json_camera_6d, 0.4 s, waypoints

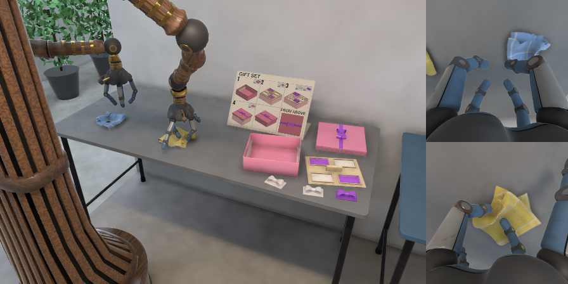R -147 -29 1664, 3 86 52, -86 -24 46, 31, tips 0 -28 179, 146 0 157, 0 23 179, -146 0 157. L -466 -210 1766, 3 86 52, -97 15 -18, 54, tips 0 37 179, 37 0 179, 0 -37 179, -36 0 178. Base. Camera 858, -3 -86 -52
{"right": {"position": [-0.147, -0.029, 1.664], "rotation": [-0.517, 0.455, -0.725, -0.855, -0.244, 0.457], "gripper": 0.031, "thumb": [0.000, -0.028, 0.179], "index": [0.146, 0.000, 0.157], "middle": [0.000, 0.023, 0.179], "ring": [-0.146, 0.000, 0.157]}, "left": {"position": [-0.466, -0.210, 1.766], "rotation": [0.233, 0.496, -0.836, -0.972, 0.146, -0.184], "gripper": 0.054, "thumb": [0.000, 0.037, 0.179], "index": [0.037, 0.000, 0.179], "middle": [0.000, -0.037, 0.179], "ring": [-0.036, 0.000, 0.178]}, "base": [0.000, 0.000, 0.000]}

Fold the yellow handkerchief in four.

{"right": {"position": [-0.151, -0.031, 1.666], "rotation": [-0.517, 0.456, -0.725, -0.855, -0.244, 0.457], "gripper": 0.017, "thumb": [0.000, -0.021, 0.179], "index": [0.146, 0.000, 0.157], "middle": [0.000, 0.014, 0.179], "ring": [-0.146, 0.000, 0.157]}, "left": {"position": [-0.466, -0.210, 1.766], "rotation": [0.233, 0.497, -0.836, -0.972, 0.147, -0.184], "gripper": 0.054, "thumb": [0.000, 0.037, 0.179], "index": [0.037, 0.000, 0.179], "middle": [0.000, -0.037, 0.179], "ring": [-0.037, 0.000, 0.179]}, "base": [0.000, 0.000, 0.000]}
